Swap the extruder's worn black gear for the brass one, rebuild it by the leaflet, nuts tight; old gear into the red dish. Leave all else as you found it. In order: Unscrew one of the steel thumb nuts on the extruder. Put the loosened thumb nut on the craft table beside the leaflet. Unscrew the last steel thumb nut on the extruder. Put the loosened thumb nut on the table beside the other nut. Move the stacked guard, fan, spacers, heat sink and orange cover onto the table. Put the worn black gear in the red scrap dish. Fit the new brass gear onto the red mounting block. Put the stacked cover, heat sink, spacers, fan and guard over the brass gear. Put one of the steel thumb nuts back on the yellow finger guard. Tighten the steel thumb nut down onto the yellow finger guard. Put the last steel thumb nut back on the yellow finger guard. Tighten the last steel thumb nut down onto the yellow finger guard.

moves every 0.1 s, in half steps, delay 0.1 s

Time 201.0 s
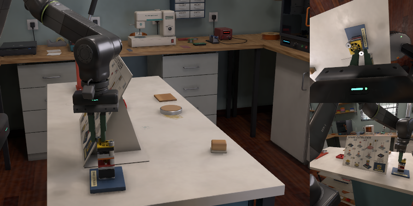C517 R461601495500600500400500508014e401493546

R498498502500616500500
R498498502500616500500
R500498502500618500500
R500498502500618500500
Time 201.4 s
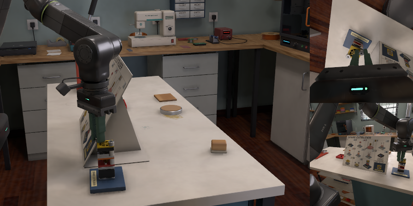C517 R461601495500600500444500583014e401493546

R500498502500616500500
R500498500500616498500
R500498500498616498500
R498498500500618500500
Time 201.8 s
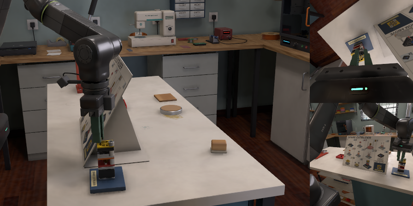C517 R461601495500600500529500596014e401493546

R498498502500618500500
R498498502500616500500
R498498502500616500500
R498498502500618500500
